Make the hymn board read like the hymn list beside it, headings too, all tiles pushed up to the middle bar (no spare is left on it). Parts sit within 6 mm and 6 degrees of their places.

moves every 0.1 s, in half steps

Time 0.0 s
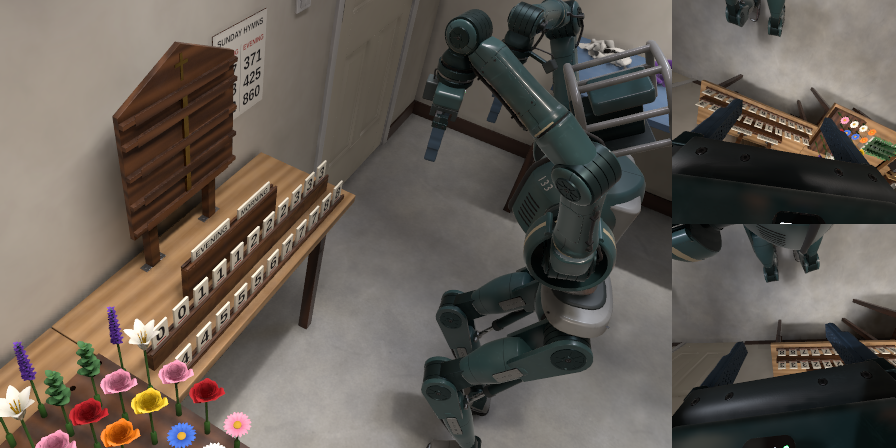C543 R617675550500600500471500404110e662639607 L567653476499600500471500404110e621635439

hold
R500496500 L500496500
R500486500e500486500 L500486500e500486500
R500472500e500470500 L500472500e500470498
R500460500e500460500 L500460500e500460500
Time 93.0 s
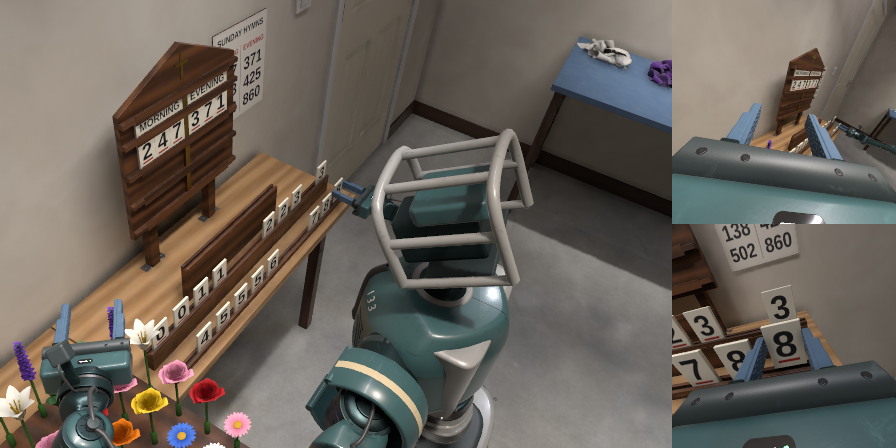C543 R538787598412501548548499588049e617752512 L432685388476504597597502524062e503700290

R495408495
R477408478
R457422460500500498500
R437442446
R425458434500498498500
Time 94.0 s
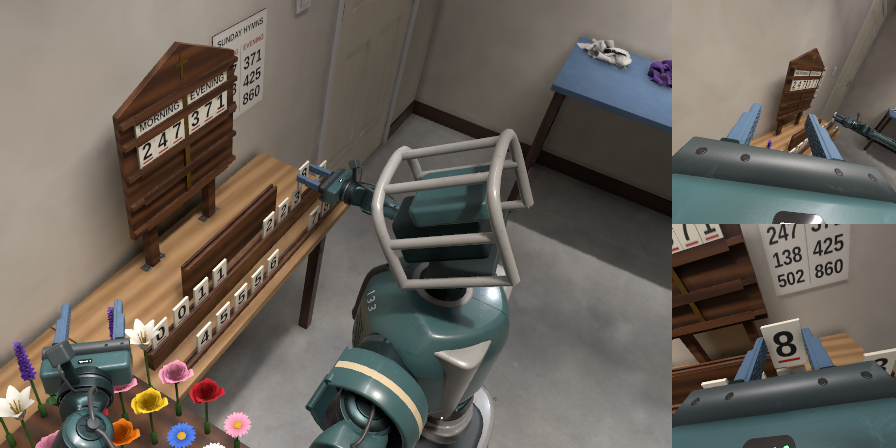C543 R510757573412504548548499588049e623751511 L432685388476504597597502524062e503700290

R419472429497500497500e449528501
R418472430
R418470430499500496500
R418472430
R419472429497500497500e419526493
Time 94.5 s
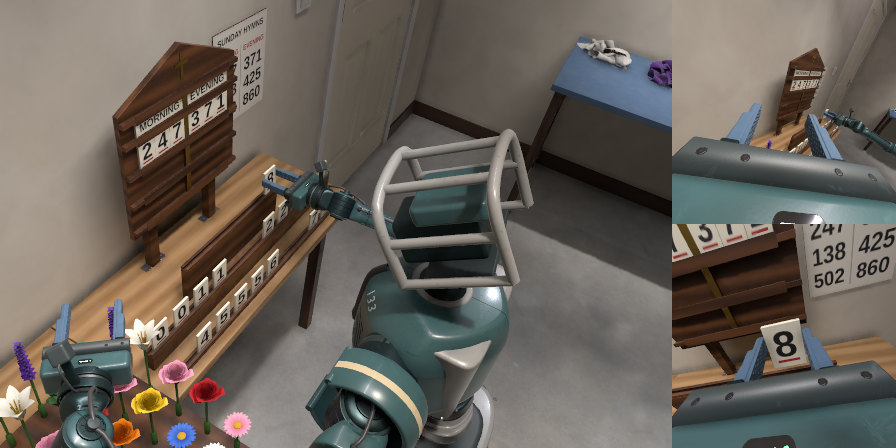C543 R485748552413508548548499588049e605758511 L432685388476504597597502524062e503701290

R419472429e413524486
R418472430497498497500e408518483
R418472430
R418472430499500496500
R418472430499500496500
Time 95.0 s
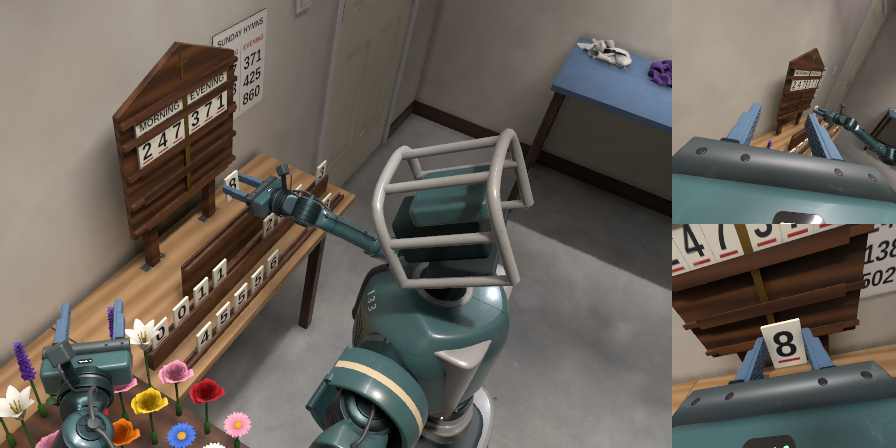C543 R463740533413511548548499588049e580763505 L432685388476504597597502524062e503700290

R418472430e402498464
R419472429497500497500e403494455
R419470429e404486455
R419470429497500497500e411478456
R418472430e412470453
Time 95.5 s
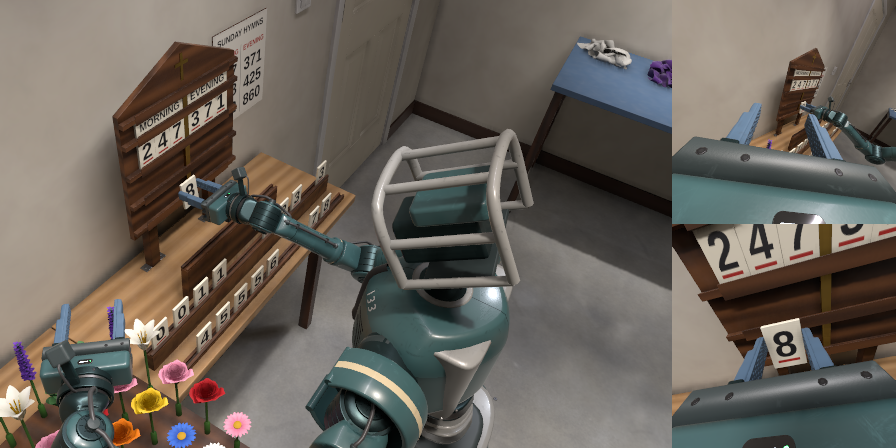C543 R440732514413515548548499588049e553760494 L432685388476504597597502524062e503701290

R418472430499498496500e418464450
R422474433
R434476440498500498500
R449482454498500498500
R470490476
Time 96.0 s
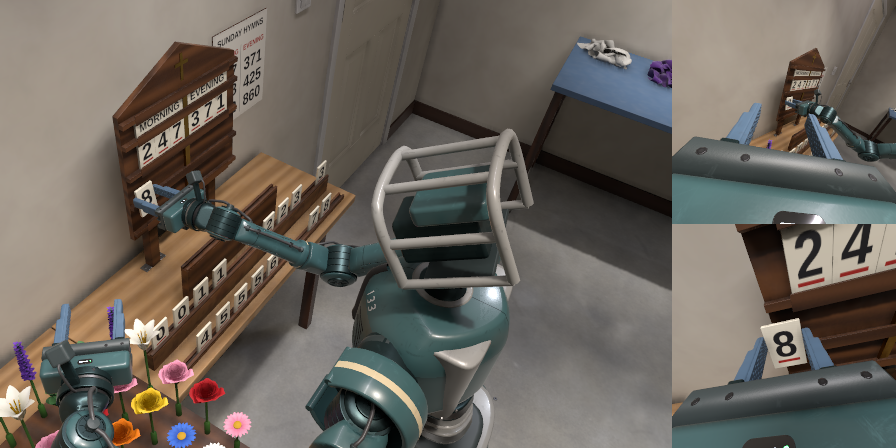C543 R421725497414517548548498588049e535750482 L432685388476504597597502524062e503700290

hold
hold
hold
R485498507
R470496513
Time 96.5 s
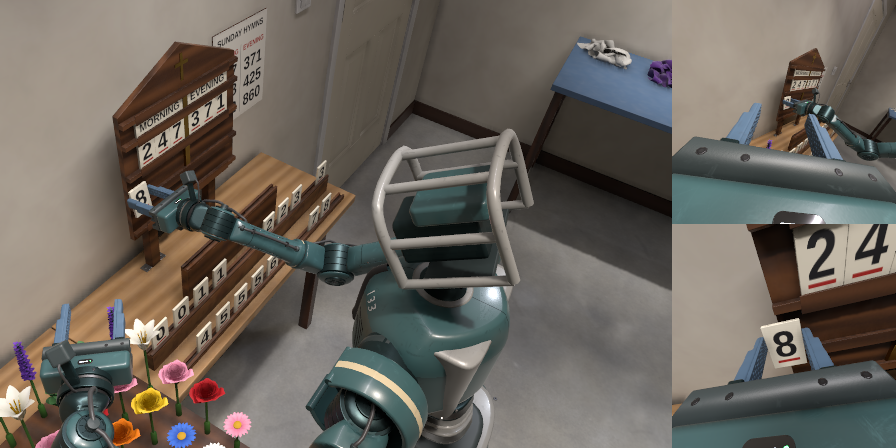C543 R419725497414517547548498588049e533748482 L432685388476504597597502524062e503700290

R473494510
R487496505501498504500
R493496506508498517500
R494500511514500528500
R502500518510500520500
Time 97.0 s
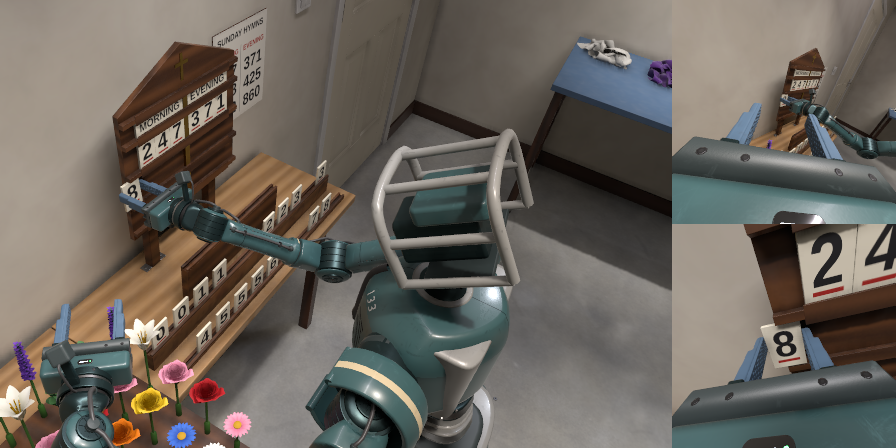C543 R414724499412505548548499588049e532747482 L432685388476504597597502524062e503700290

R514500528506500509500
R529500549
R537500566500500500510
R540498573500500500509
R540496573e537510547
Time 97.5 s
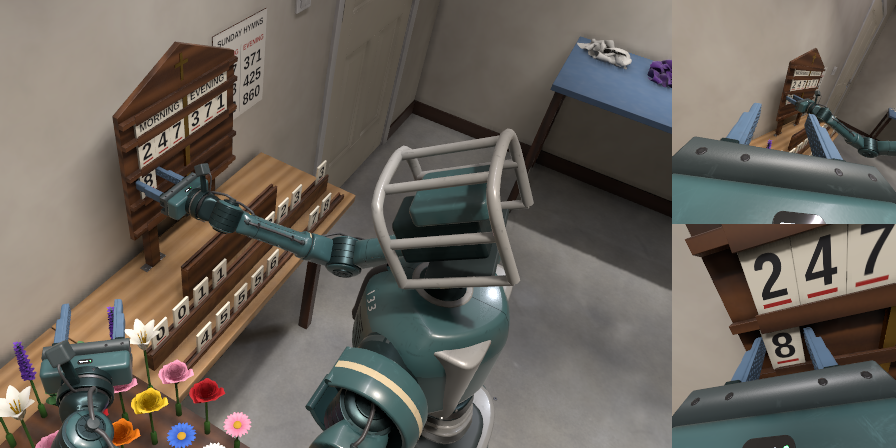C543 R422724513412500548548498588058e540750491 L432685388476504597597502524062e503700290

R540498573e536506545
R537498570500502500500e535502542
R532498555500514500500e517506511
R526500533500524500500
R522500526500524500500
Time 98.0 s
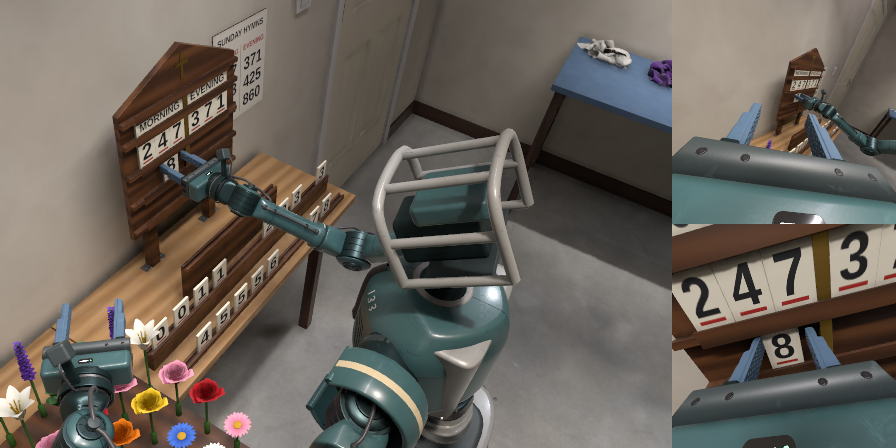C543 R431723529417500555555498583058e546752497 L432685388476504597597502524062e503700290

R523500530500516500500
R518500527500508500500
R510500518
R504500507
hold
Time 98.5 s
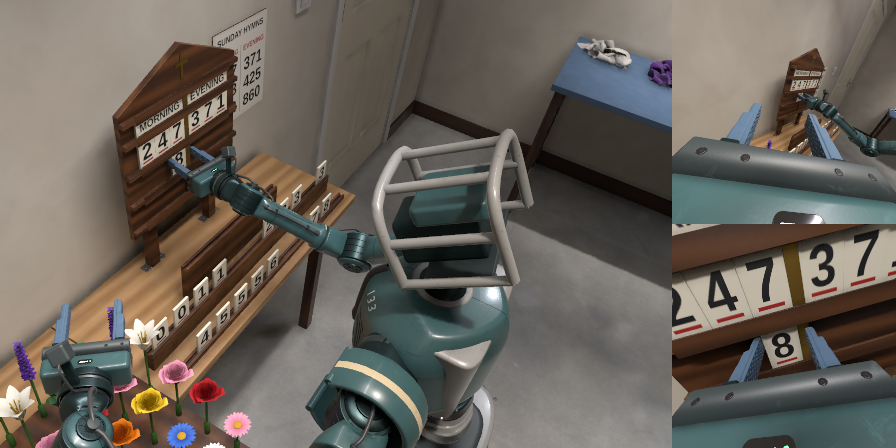C543 R435723534421500561561498579058e547753497 L432685388476504597597502524062e503700290

R501500504
hold
R504500501
R527504490
R550512485500502500504
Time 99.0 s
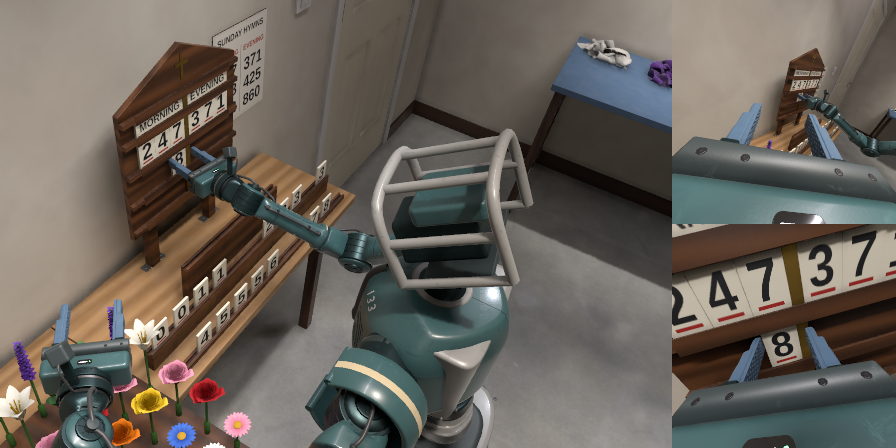C543 R437724533421500561561498579058e549754498 L432685388476504597597502524062e503700290

R569528499500498500500
R580542522500496500500
R585550535500494500500e599532524
R584552537500494500500
R583552535500492500500
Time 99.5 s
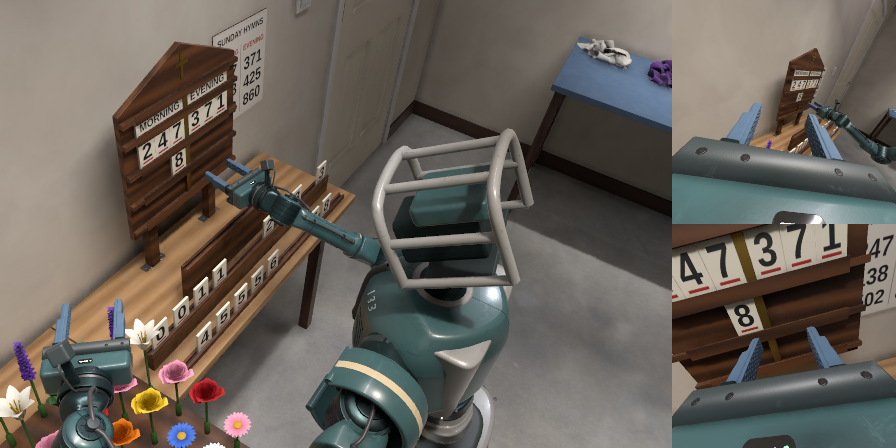C543 R458735539419501559559499581062e572763503 L432685388476504597597502524062e503700290

R584550537500492500500
R586550537500494500500
R586552537500494500500
R584552537500494500500
R584552537500494502500
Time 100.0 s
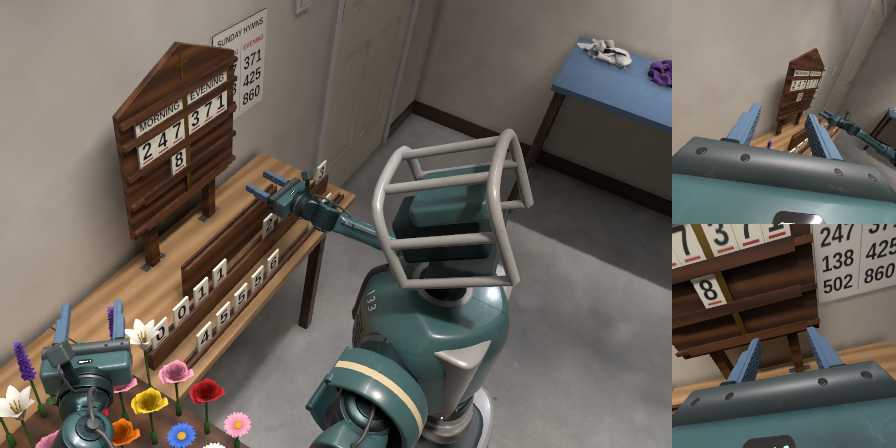C543 R482749549415501553553499585062e601762506 L432685388476504597597502524062e503700290

R584552537500494502500
R584554537500494500500
R582554540500494500500
R577558543500496500500
R565566547500498500500
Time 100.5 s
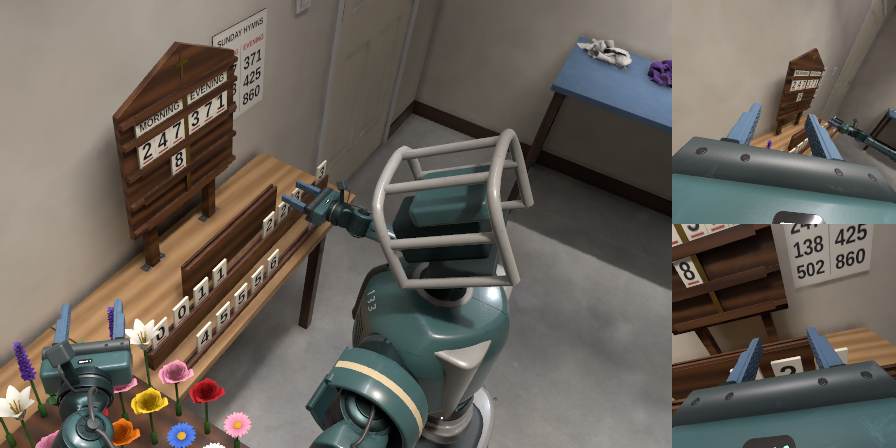C543 R504764559412500548548499588062e619761499 L432685388476504597597502524062e503700290

R552572550
R538566545500500500500
R526550535
R515528521e492502502
hold
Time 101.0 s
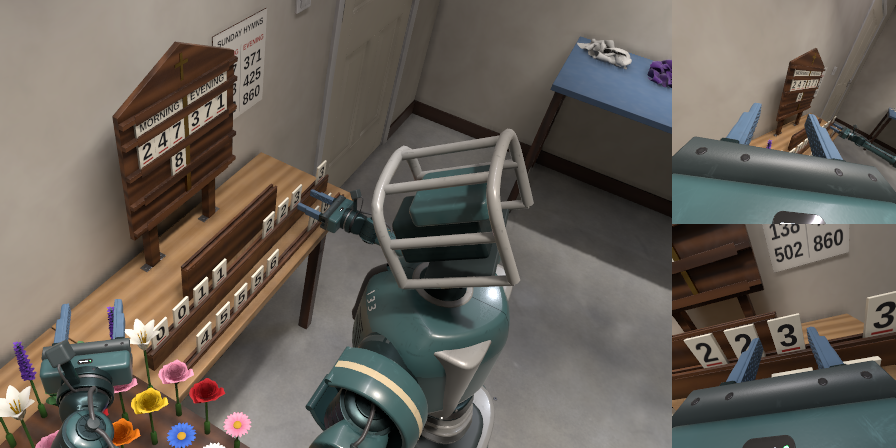C543 R513778569412500547547499588062e617765494 L432685388476504597597502524062e503700290

hold
hold
hold
R480502512
R460506523
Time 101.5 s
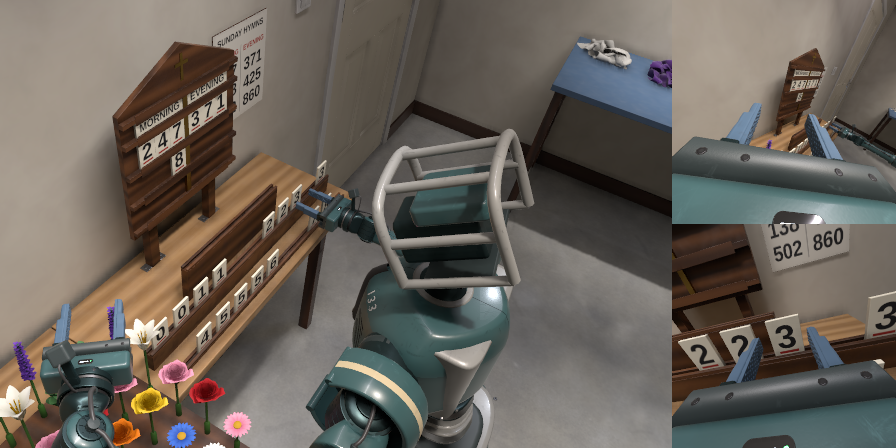C543 R511779571412500547547499588062e615765495 L432685388476504597597502524062e503700290

R463504520
R478502511
R491500506
hold
hold
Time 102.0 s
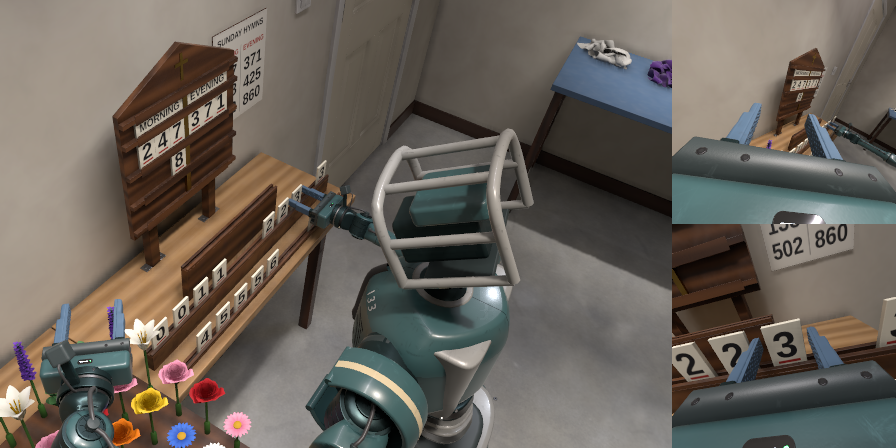C543 R506779574412500547547499588062e609765498 L432685388476504597597502524062e503700290

R502500500500502500481
hold
hold
hold
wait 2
R500496500500500500494
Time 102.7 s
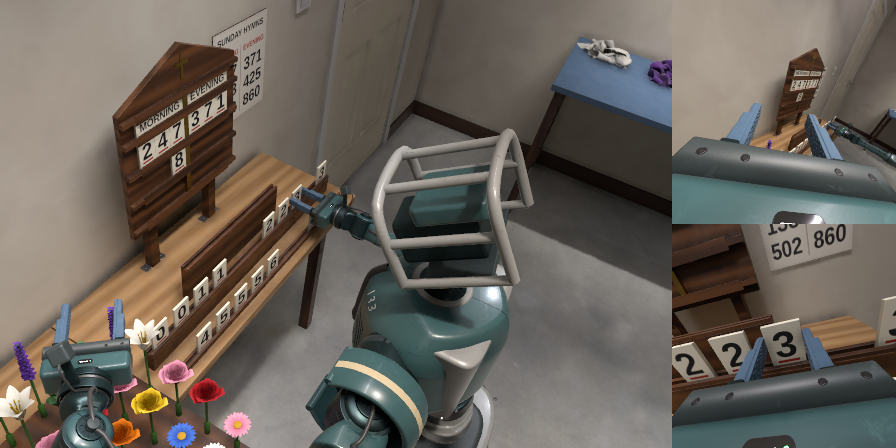C543 R507779574412500548548499588049e609766498 L432685388476504597597502524062e503700290

R500478500
R498456500
R498430498
R497412495
R482410481500498498500
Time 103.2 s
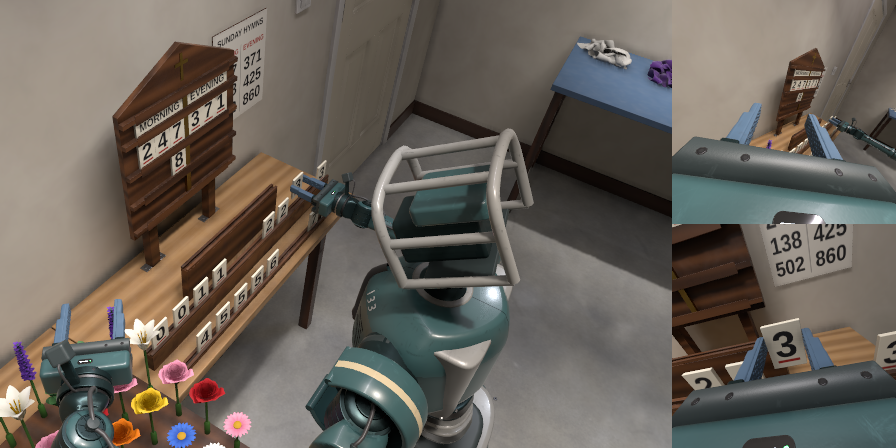C543 R506765573412500548548499588049e616759505 L432685388476504597597502524062e503700290

R460422466
R440444449500500498500
R429464435497500497500
R424470430497500497500e452496525
R421470429499500496500e441504519
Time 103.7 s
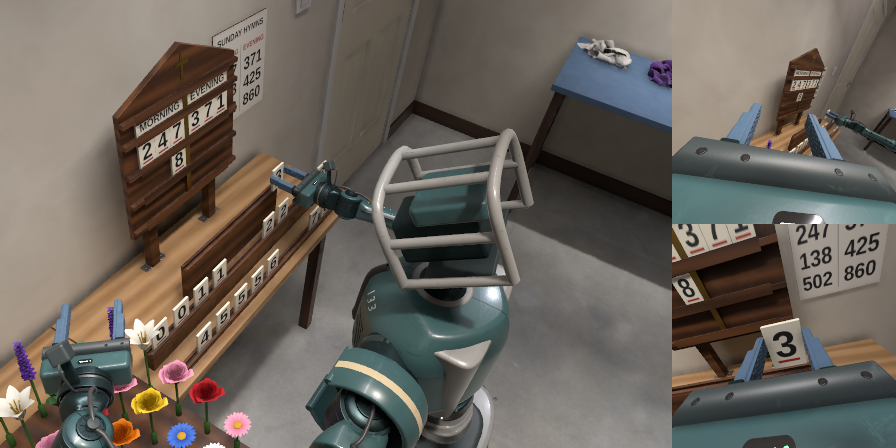C543 R490751559412504548548499588049e611752515 L432685388476504597597502524062e503700290

R421472429499498494500e432508515
R422472431497498495500e426508510
R422472431497500497500
R421472429497500497500
R423472428
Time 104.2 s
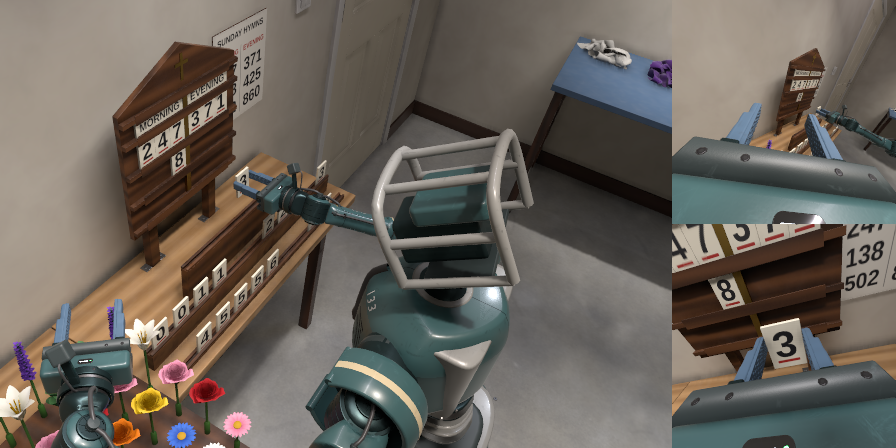C543 R469743540413508548548499588049e590755516 L432685388476504597597502524062e503701290

R424472430499500496500
R424472430499500494500
R422472431497498495500e403502466
R421472429497498497500e403498457
R421474429497500497500
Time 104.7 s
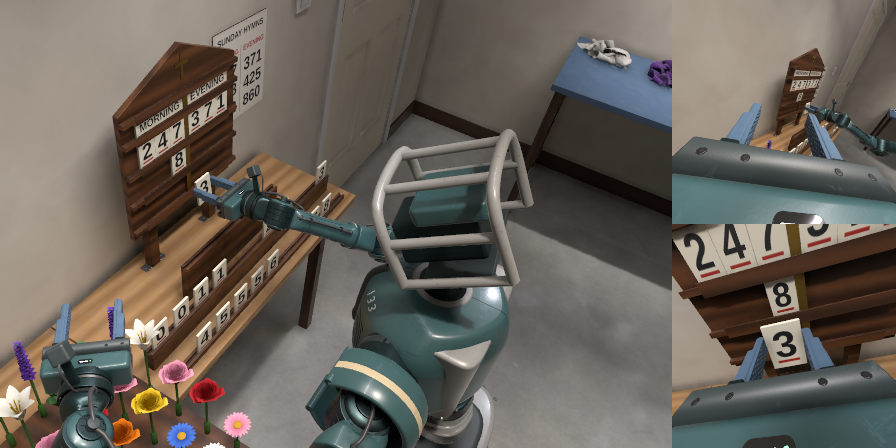C543 R447735521413512547547499588049e564756508 L432685388476504597597502524062e503701290

R424472430497500497500
R423472428497500497500
R424472430497500497500
R426472432497500497500
R438478442499500496500
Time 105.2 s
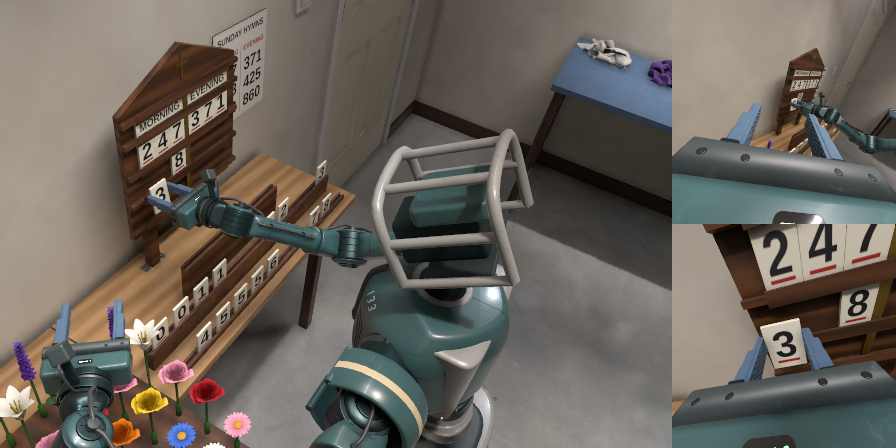C543 R426727502414516548548499588049e540748495 L432685388476504597597502524062e503700290

R451482453499498496500
R474490475
R492496493
hold
hold
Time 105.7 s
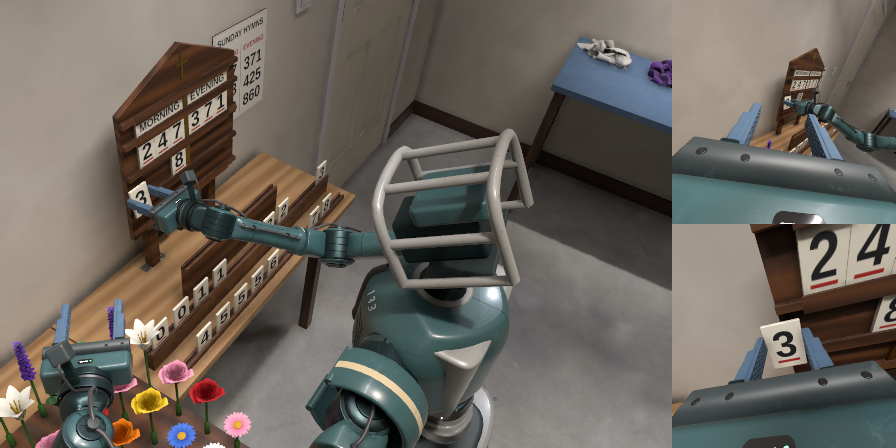C543 R420725496414518547547498588049e533744490 L432685388476504597597502524062e503700290

R484500510
R469500517
R474498514498500502500
R488496509501500506500
R493496508510500516500
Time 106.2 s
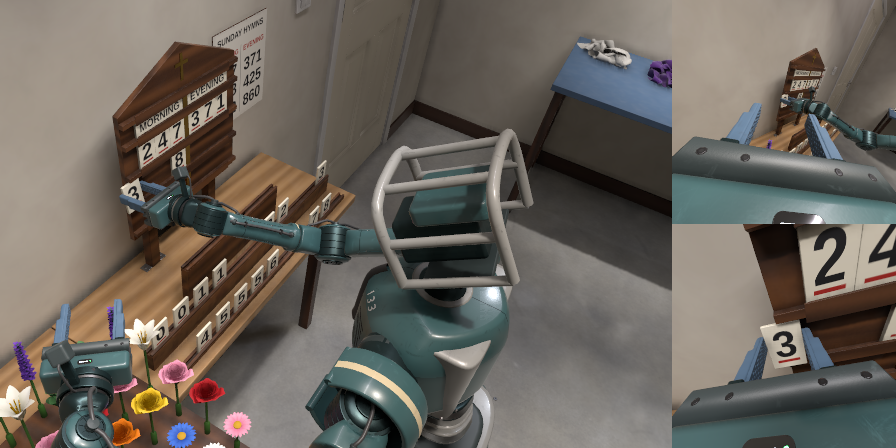C543 R415724499413516547548499588049e531741490 L432685388476504597597502524062e503700290

R494498509514500526500
R504500518510500520500
R514502528506500509500
R520500535
R522500538500500500510e523512520
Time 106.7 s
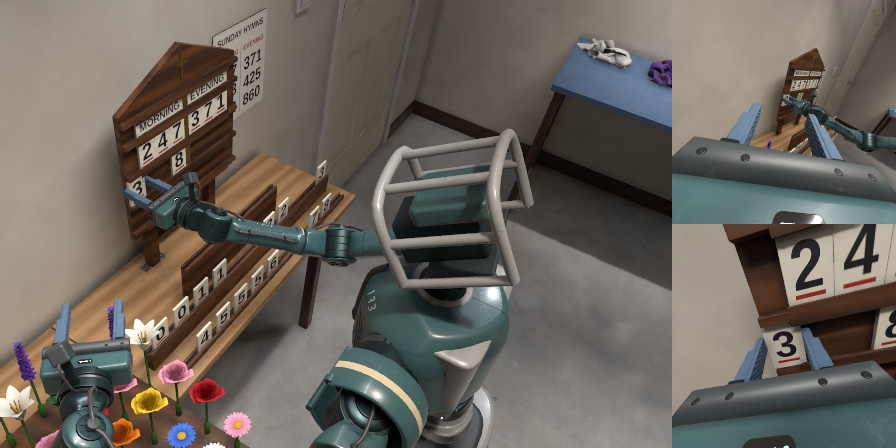C543 R416724504412500548548498588049e535744493 L432685388476504597597502524062e503700290

R523500540500500500509e523512522
R523498540
R522500538
R521500539500502500500
R521500532500514500500
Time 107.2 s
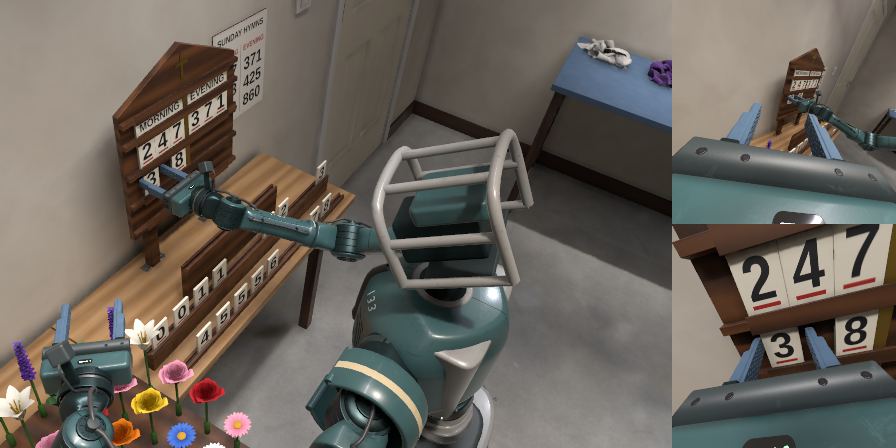C543 R422724515412501548548498588058e541746499 L432685388476504597597502524062e503701290

R522498528500526500500
R522498526500524500500
R521500530500516500500
R518500527
R512500518
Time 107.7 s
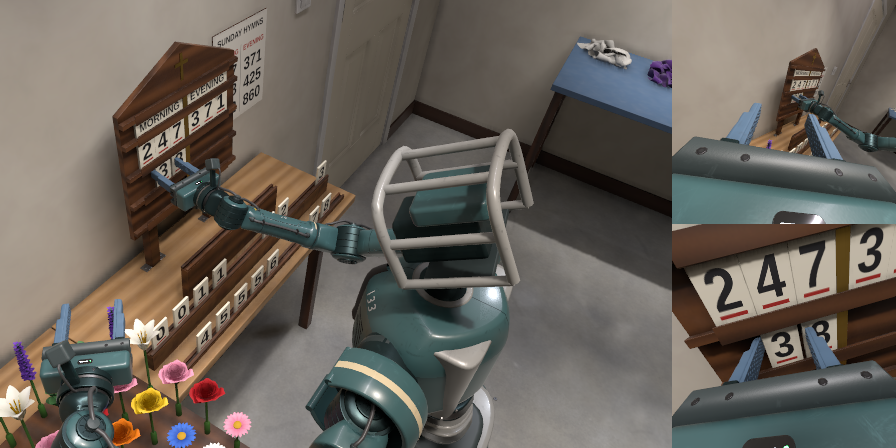C543 R428724523421500562562499579058e542748499 L432685388476504597597502524062e503701290

R504500509
hold
hold
hold
R521504485500502500500
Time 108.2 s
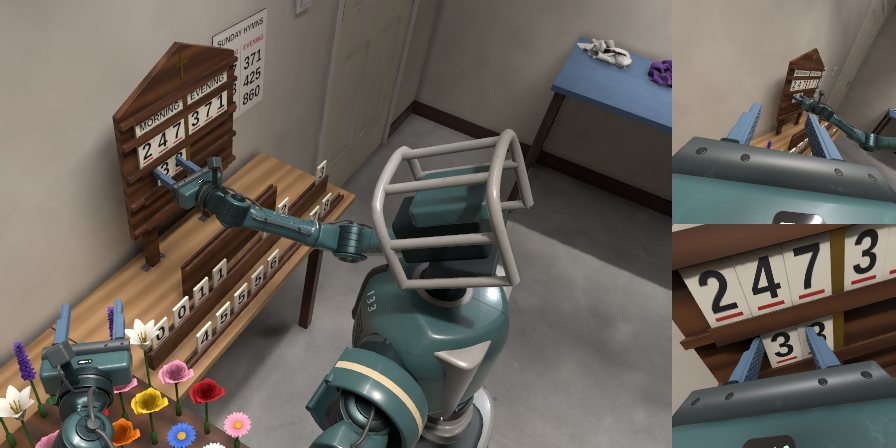C543 R429724523421500561561499579058e542748499 L432685388476504597597502524062e503701290

R542512468500502500504
R554532458500498500500
R557552453500494500500
R559566453500492500500
R561568452500492502500
